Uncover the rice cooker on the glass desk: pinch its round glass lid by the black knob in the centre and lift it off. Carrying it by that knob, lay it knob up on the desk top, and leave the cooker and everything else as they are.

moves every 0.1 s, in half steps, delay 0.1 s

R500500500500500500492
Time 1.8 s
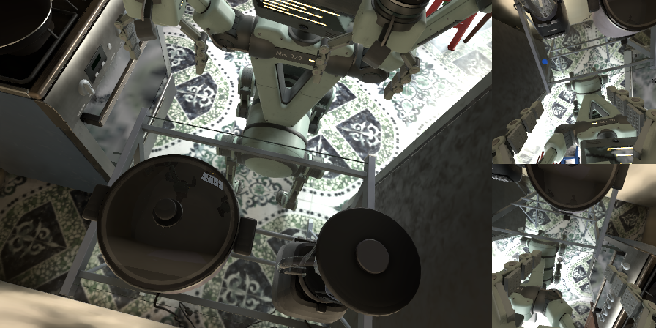C564 R471615358500600500403500522116e444593429 L555607342500600500403500522116e621580384

R500502496498498501500
R500504487494496500484
R498510473489494500500
R496516456482488498476
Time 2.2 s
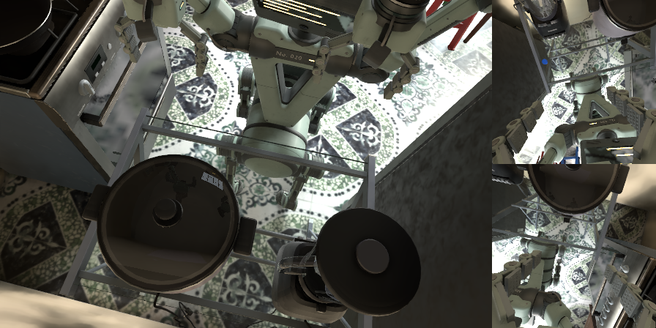C564 R471616356500600497402500520115e443594429 L555607342500600500403500522116e621580384

R497520441476484498500
R496522433471484498483
R497524429470482499500
R497524429468480499489
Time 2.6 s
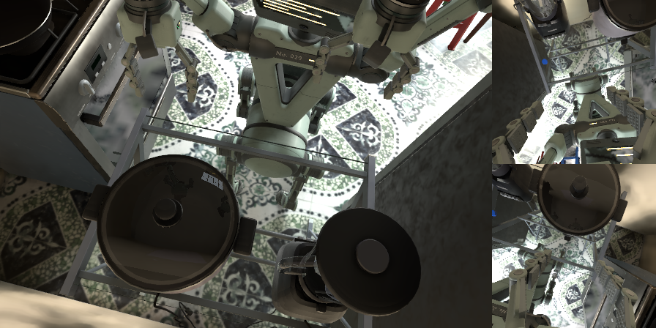C564 R470621341503597476400504506084e439598427 L555607342500600500403500522116e621580384

R497524429468480499500
R497524429467482497489
R497524429467482497500
R495524429468480499500
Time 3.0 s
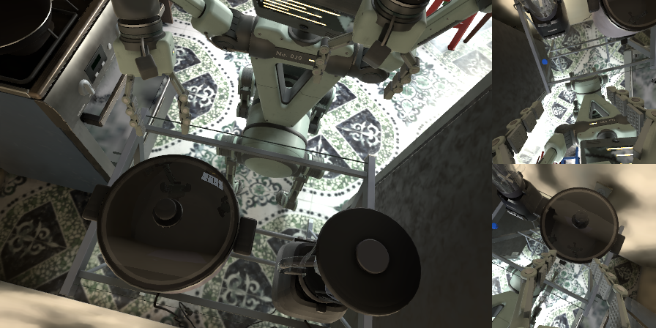C564 R469626327508590457400505492068e434602426 L555607342500600500403500522116e621580384

R495522429468480499500
R497522429470482499500
R498520437471484498500
R497518448476486498500
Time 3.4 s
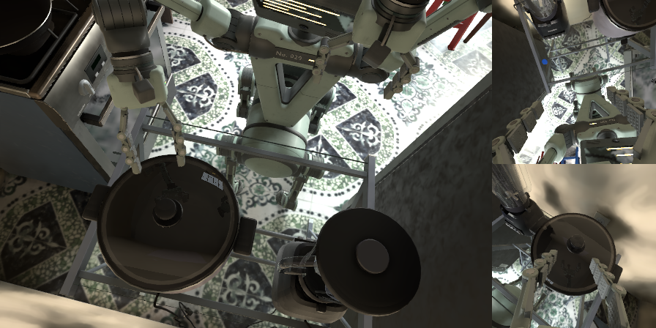C564 R468631311517577438403502476068e428611424 L555607342500600500403500522116e621580384

R497512465483490500500e484526491
R499506479489494500500
R500502489
R500502496
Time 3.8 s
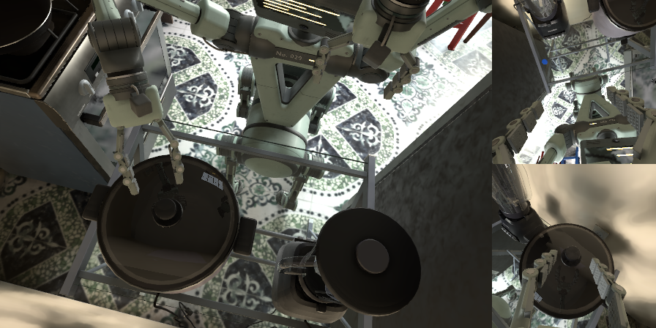C564 R468633305521571433404500471068e426615422 L555607342500600500403500522116e621580384

hold
R500500500
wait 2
R500502500
R500508496
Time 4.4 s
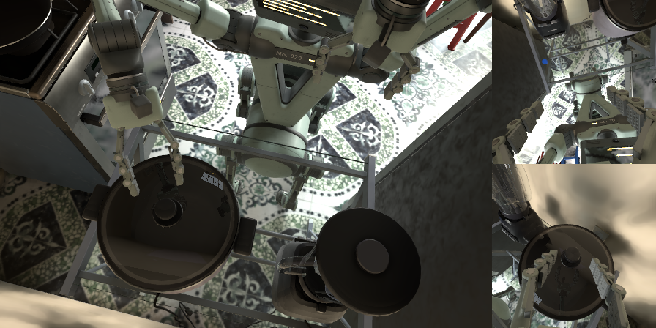C564 R468633305520571433404500471068e426615422 L555607342500600500403500522116e621580384

R503516490
R508530482497500499500
R512542476
R511542472
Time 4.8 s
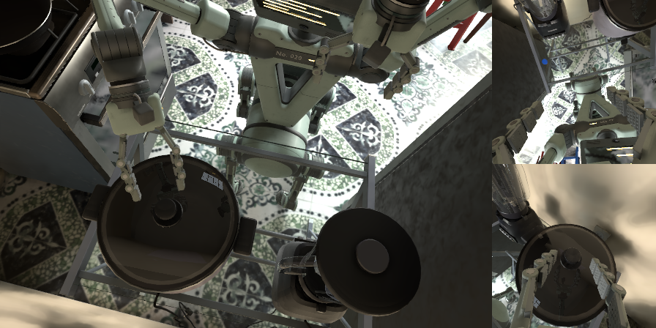C564 R469636303521571432404500471068e426615421 L555607342500600500403500522116e621580384

R509534473
R507526480
R504518488
R502508493
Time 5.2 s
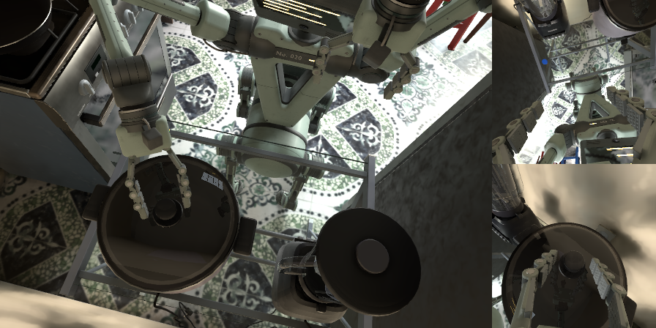C564 R471645297521570432404500471068e427616416 L555607342500600500403500522116e621580384

hold
hold
R500500500500498500460
R500500500500498500460
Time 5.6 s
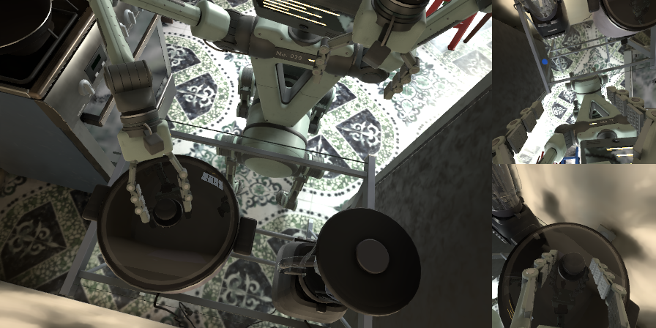C564 R471645296521570432404500470068e427616416 L555607342500600500403500522116e621580384

R500500500500500500460
hold
R500498500500500500460
R500500500500500500460
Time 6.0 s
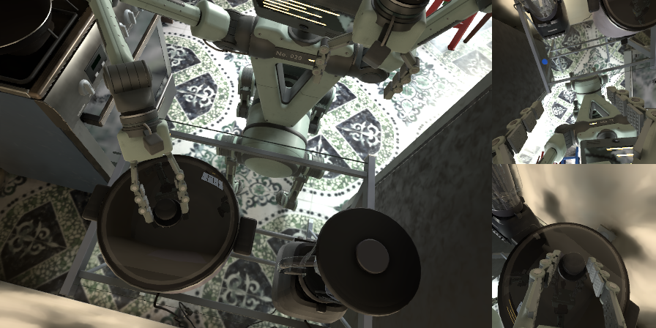C564 R471645296521570432405500470049e427616416 L555607342500600500403500522116e621580384

R500500500500500500490
R500500500500500500490
R500498500500500500490
R500492500
R500482500
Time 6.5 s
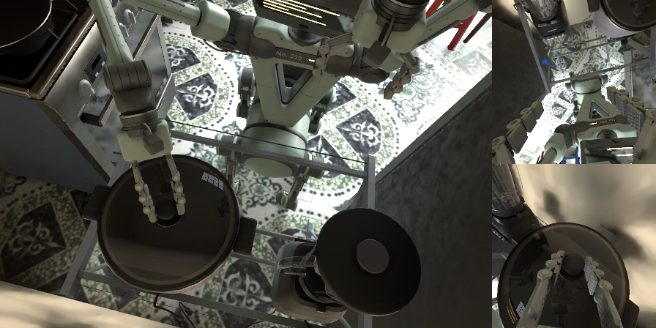C564 R471645296521570432405500470040e427616416 L555607342500600500403500522116e621580384

R501466502
R501456502
R501462502
R500472500
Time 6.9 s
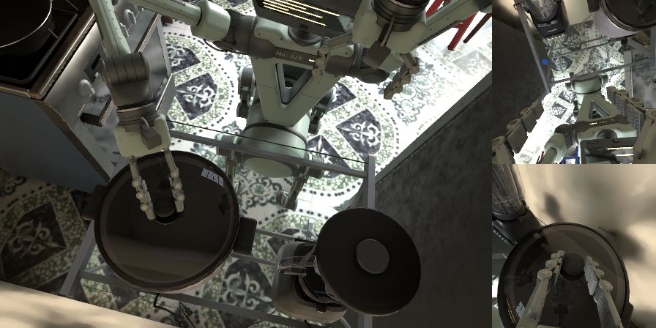C564 R471639296521570432405500470040e428613415 L555607342500600500403500522116e621580384

hold
hold
R501498502
hold
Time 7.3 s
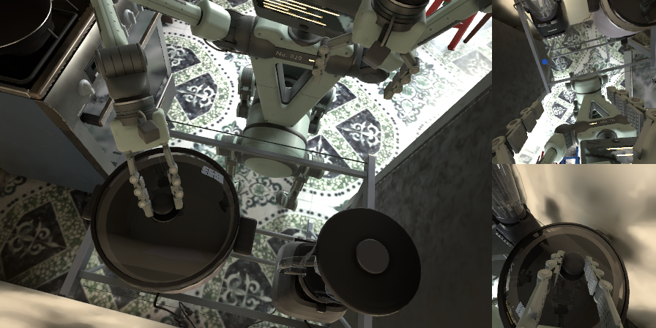C564 R471637296521570432405500470040e429613415 L555607342500600500403500522116e621580384

hold
R509498507500498500500
R522498513502494499500
R543496524500490500500
R563496536500484500500e495506504
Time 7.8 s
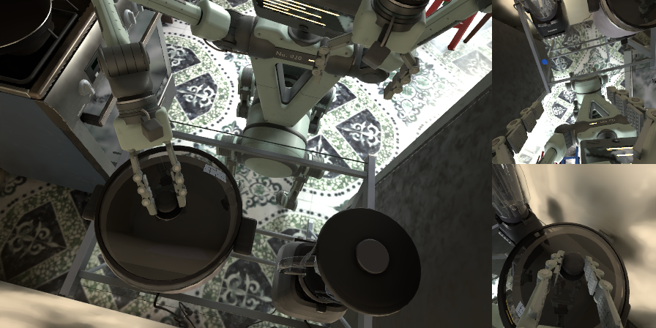C564 R474637298523571433405500468040e429613416 L555607342500600500403500522116e621580384

R577496546500478500500e492514501
R585498549500476500500e492512496
R590498552500476500500e495508493
R591496554500474500500e498506490
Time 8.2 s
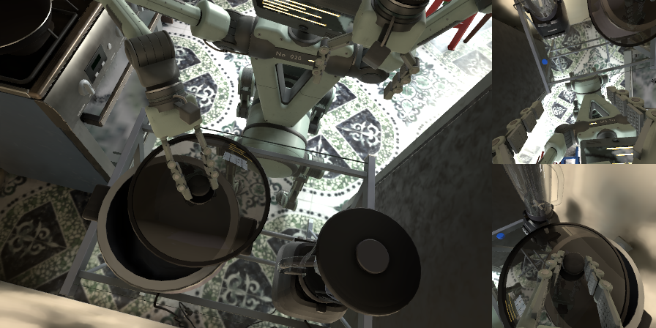C564 R492637308533571438412500453040e427615416 L555607342500600500403500522116e621580384

R590498552499474498500e501506487
R590498552499474498500e504504483
R590498552500474500500e507500478
R590498552500474500500e510498475
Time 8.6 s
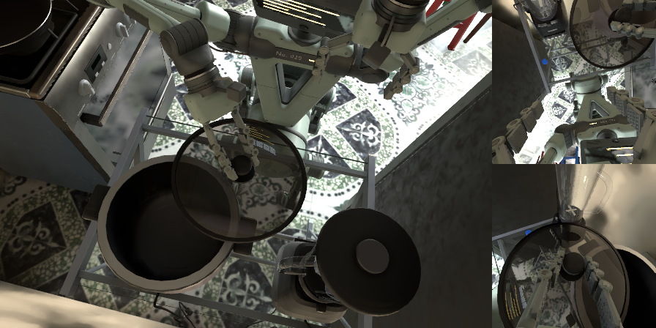C564 R512637319545571445423500437040e428615412 L555607342500600500403500522116e621580384

R589500550502474499500e514494474
R587508549499476498500e515498471
R574532543499476498500e506516464
R558560534500478500500e495534459
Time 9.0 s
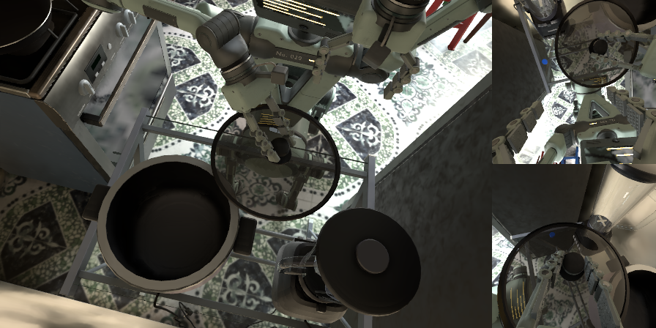C564 R532638330554571454436500423040e431616406 L555607342500600500403500522116e621580384

R532584518502486499500e491538469
R511598507e486534486
R501602502e486532492
R498604501500500500500
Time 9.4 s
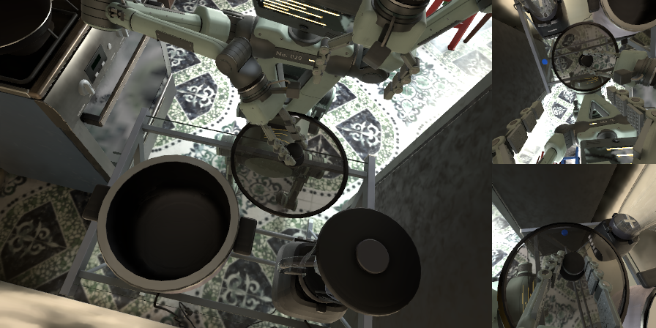C564 R538658334558570459443500418040e428623401 L555607342500600500403500522116e621580384

R498602501e496514495
R498600501e502502493
R498596501e506502487
R498588501e511492485
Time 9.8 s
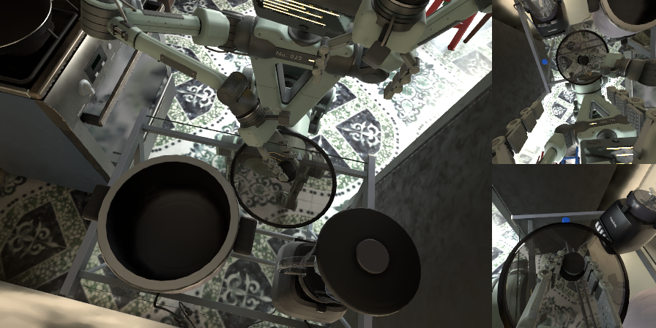C564 R538678334559570459443500418040e428625400 L555607342500600500403500522116e621580384

R496566501e513488489
R498542501
R498526501
R498516501
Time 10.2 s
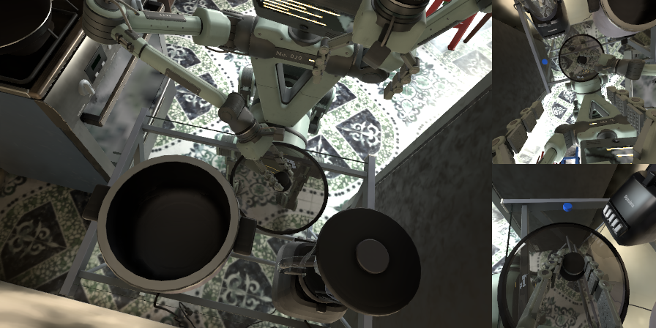C564 R538693334558570459443500418040e430625397 L555607342500600500403500522116e621580384

R498506501
hold
hold
R500502500500500500528
hold
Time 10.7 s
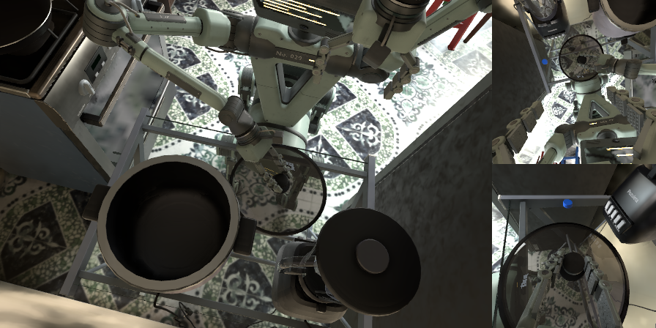C564 R538695334558570459443500418040e430625396 L555607342500600500403500522116e621580384

hold
hold
hold
R500500500
hold
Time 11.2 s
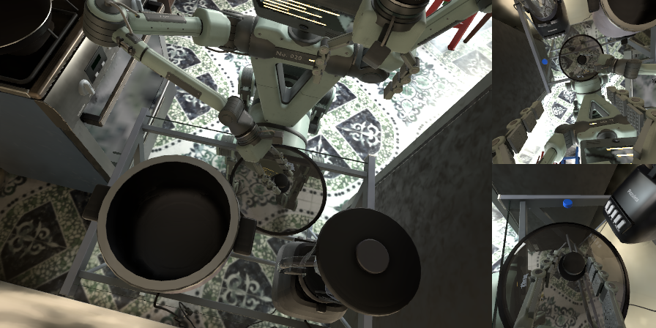C564 R538695334558570459443500418059e430625396 L555607342500600500403500522116e621580384

hold
R498494501
R496482501
R493462505
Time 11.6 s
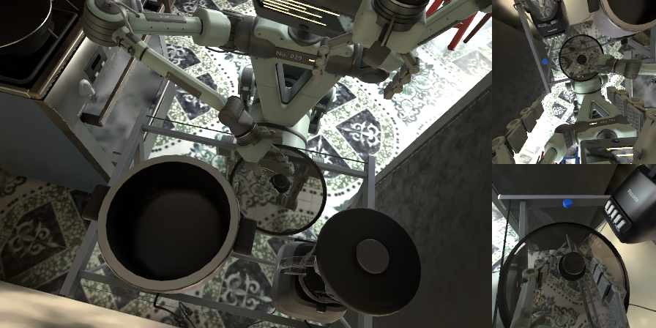C564 R537695334558570459443500418068e430625396 L555607342500600500403500522116e621580384

R489438506
R486422509e484494538
R487418511e486496535
R488432509e489496528
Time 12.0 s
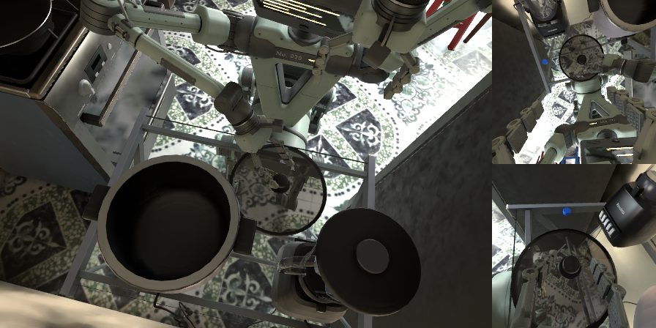C564 R535682335558570459443500418068e427623403 L555607342500600500403500522116e621580384

R491452505
R497476503
hold
R500500500
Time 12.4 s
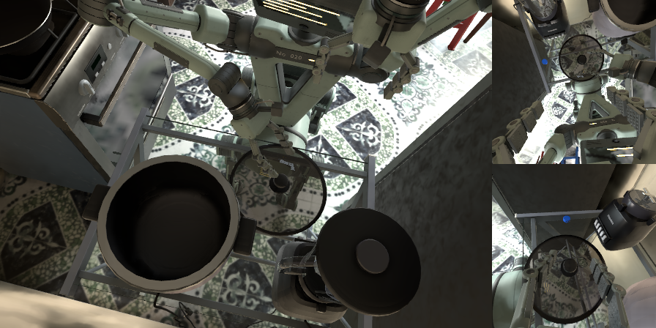C564 R533671337558570459443500418068e426622407 L555607342500600500403500522116e621580384

hold
hold
R500500500
hold
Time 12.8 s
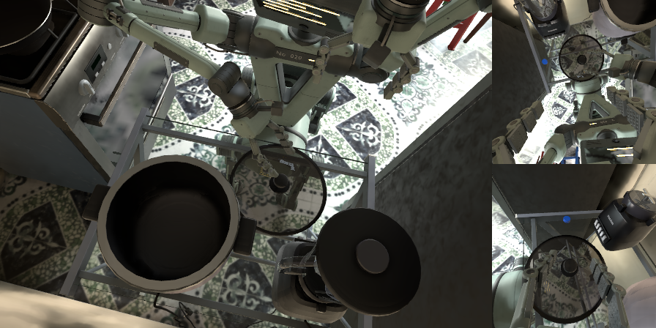C564 R533671337558570459443500418068e426622407 L555607342500600500403500522116e621580384

hold
hold
hold
hold
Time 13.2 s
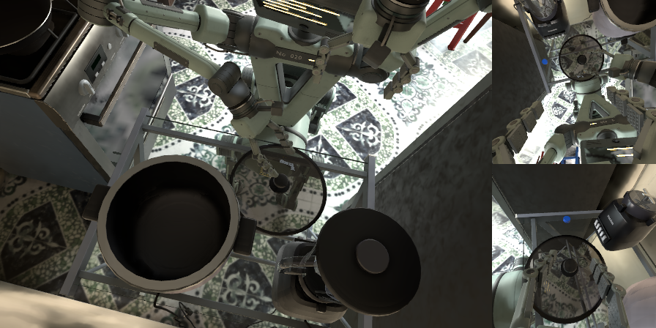C564 R533671337558570459443500418068e426622407 L555607342500600500403500522116e621580384

done
